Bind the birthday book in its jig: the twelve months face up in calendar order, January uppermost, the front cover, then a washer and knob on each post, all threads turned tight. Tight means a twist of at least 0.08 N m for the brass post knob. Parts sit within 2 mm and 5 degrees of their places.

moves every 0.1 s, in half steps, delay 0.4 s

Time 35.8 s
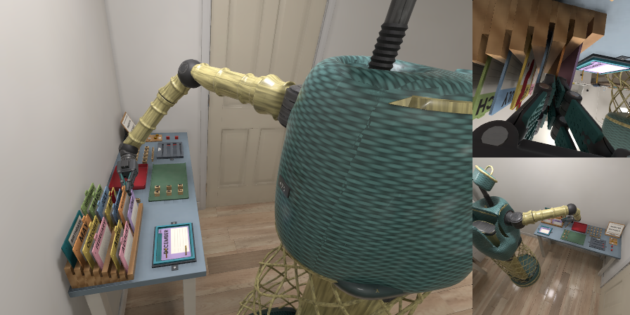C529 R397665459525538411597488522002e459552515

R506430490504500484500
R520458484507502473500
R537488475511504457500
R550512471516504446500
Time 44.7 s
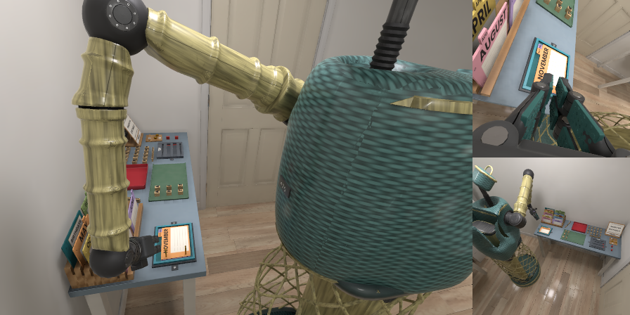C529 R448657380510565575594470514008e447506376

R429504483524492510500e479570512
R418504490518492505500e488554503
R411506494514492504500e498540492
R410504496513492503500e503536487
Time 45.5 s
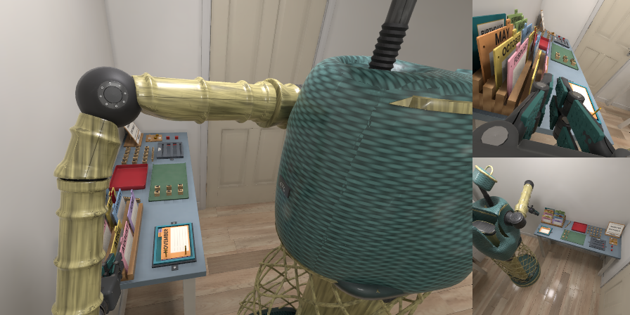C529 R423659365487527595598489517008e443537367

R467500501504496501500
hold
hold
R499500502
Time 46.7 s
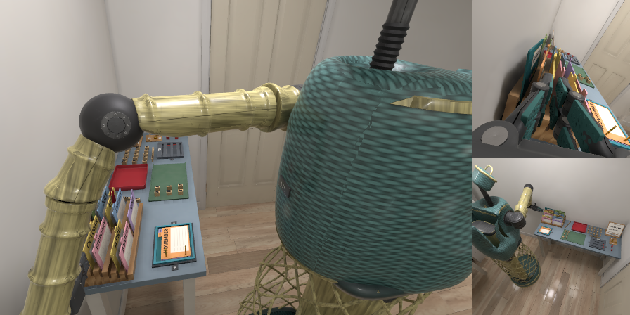C529 R401660365480517596597489522008e444548363

R496502516
R498502509
hold
hold
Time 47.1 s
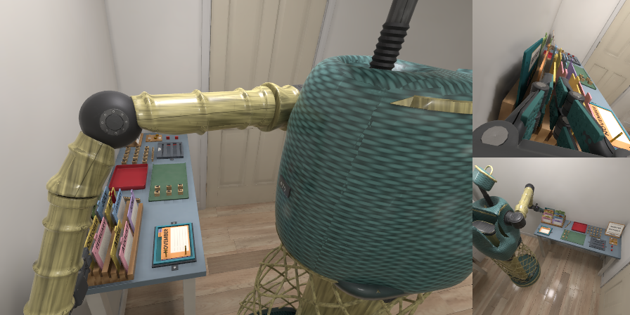C529 R399661370480517596597489522008e442548366

R500498500500500500492
hold
hold
hold
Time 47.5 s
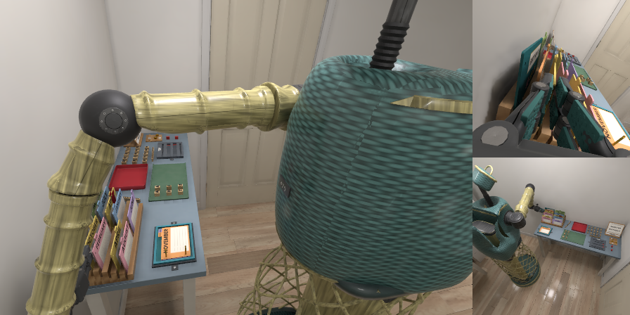C529 R399662372480517596597489522008e441547368

hold
hold
hold
hold
R500500500
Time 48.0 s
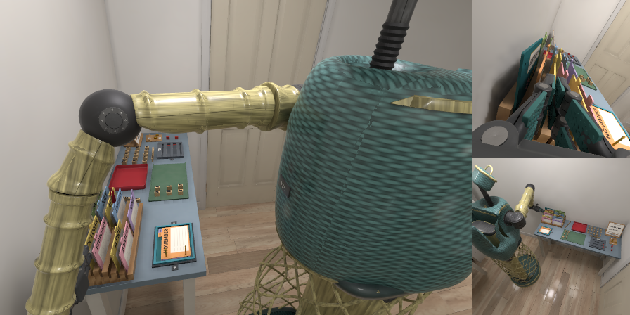C529 R399662372480517596597489522003e441547368

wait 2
R500494500
R500486500501500502500
R500470500499500504500
R502456499498500507500
R506444500497500511500e504444505
R511438501497500518500e506438507
R511428503496502522500e511428503
R511420503496502522500e515422502
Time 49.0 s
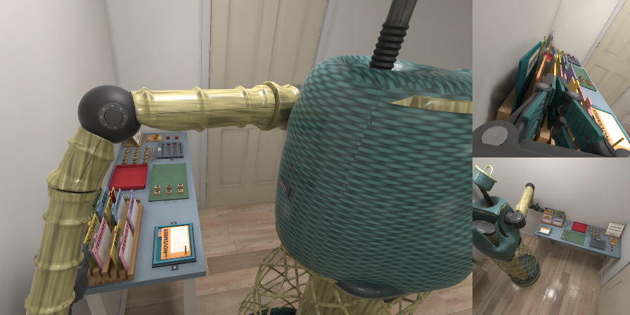C529 R399659372479517596597490523003e442544368

R511414501497502518500e516422506
R509418502e517426510
R514440504502500491500e510446514
R524470510506498476500e502470516
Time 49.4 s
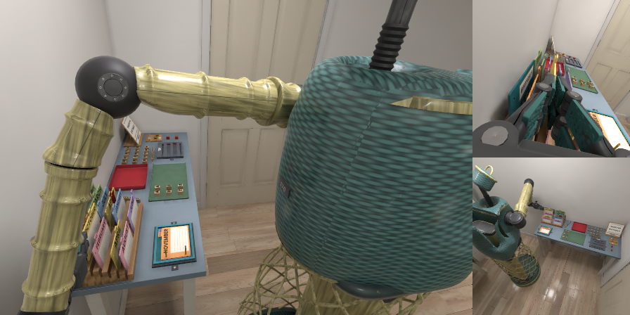C529 R401645373477517596597503523003e443530369

R536506517511498457500e491500519
R545528519513498442500e483518521
R550542521513498434500e479532520
R550544523515498434500e477540521
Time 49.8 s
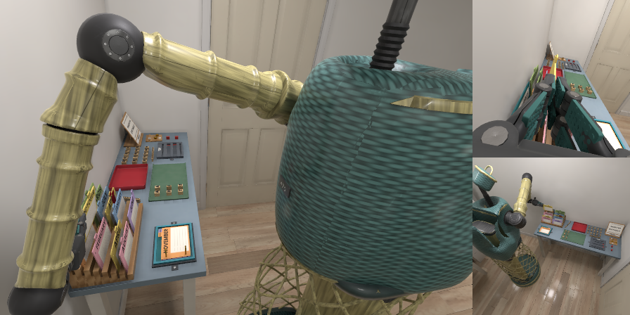C529 R403628373476518595597508523003e446514371

R552544523515498434500e477544521
R552546523512498432500e482542516
R552544523512498432500e497534488
R552544521513496434500e499538482
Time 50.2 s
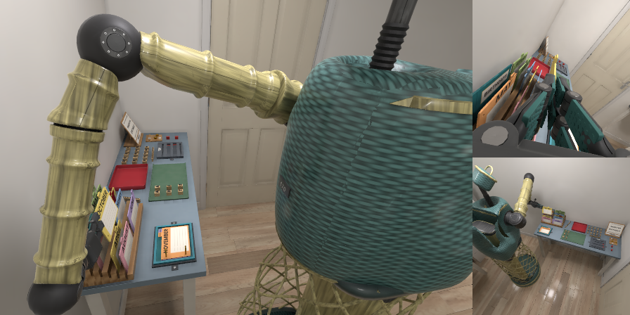C529 R412633377481518596591467524003e443516375

R552544521513496436500e488546503
R550546523512498439500e482552517
R550550523510500447500e485558513
R552554521508500456500e498554486
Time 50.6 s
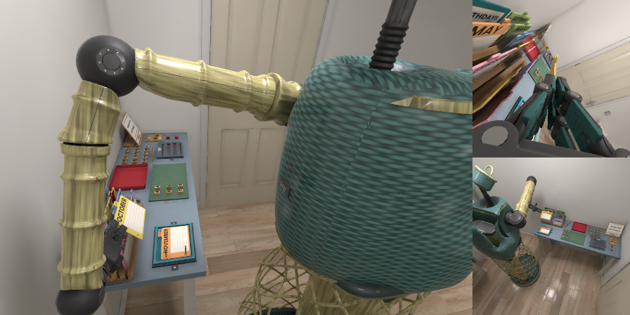C529 R424643383488516598562424520003e440525377

R553556518506498469500e511546464
R553558518505500480500e508552471
R551562519502500485500e500560492
R548564524501500487500
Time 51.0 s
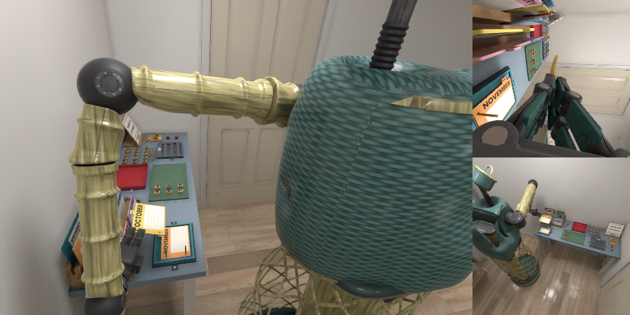C529 R435653388493511599522403513003e437536378

R538556518502500491500
R527546509
R515532502499500498500
R504520501499500498500
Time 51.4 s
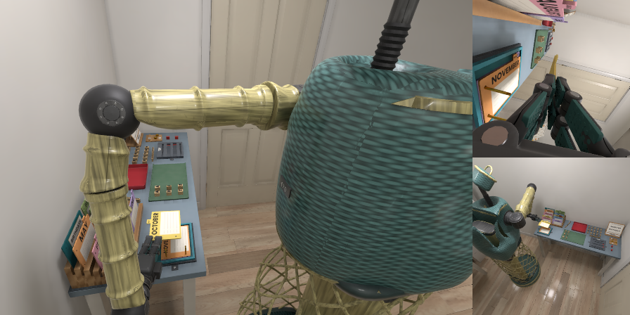C529 R446667392494508599503400509003e439548373

R500510500
hold
hold
hold
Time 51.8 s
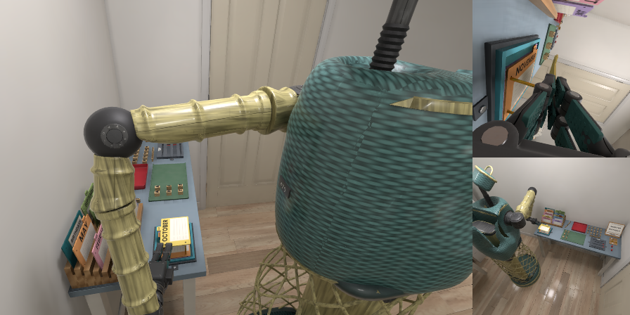C529 R452677394494508600499400508003e439558372

R500502500
R498504501
R498506501e496508509
R500508500e496510509
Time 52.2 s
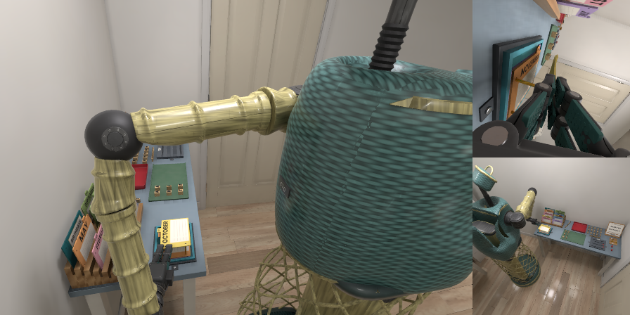C529 R452678394494508600498400508003e439559372

R501512502e501510498
R501512502e503510495
R499508498e501510502
R500504500e499506504
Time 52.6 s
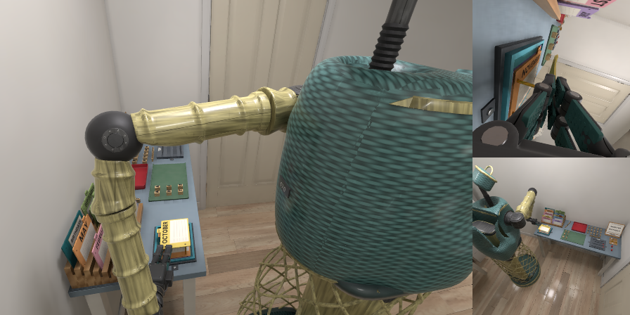C529 R452679394494508600498400508003e439560373

R502504499e501502498
Re500502500
hold
hold
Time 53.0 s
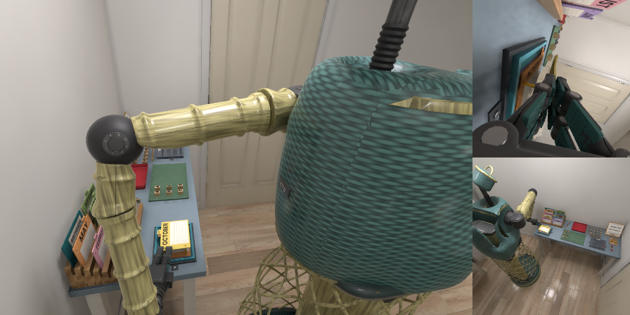C529 R452681394494508600498400508003e439563373

R501506502
R501512502498500501500
R500518500
R500522500498500499500
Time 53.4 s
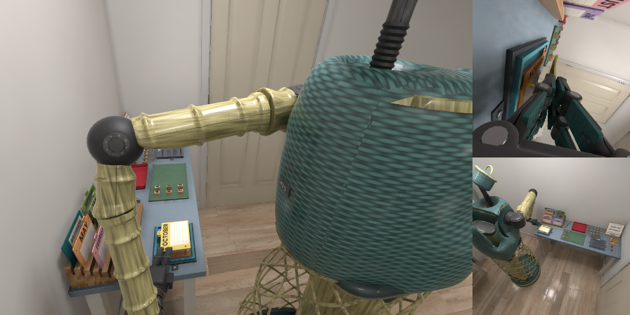C529 R452682394494508600498400508003e439563373

R500518500
R500510500500500500510
R502502499500500500503
R502498499
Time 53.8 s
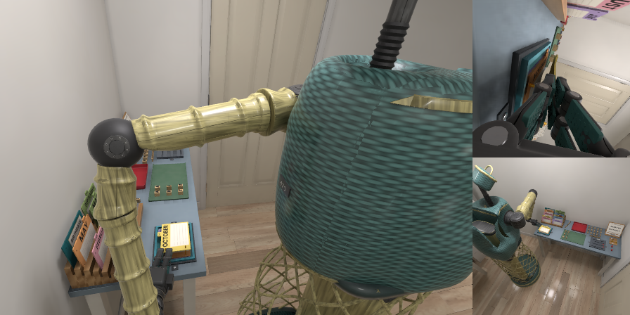C529 R452684394494509599499400509003e439565373

hold
hold
R500498500
hold
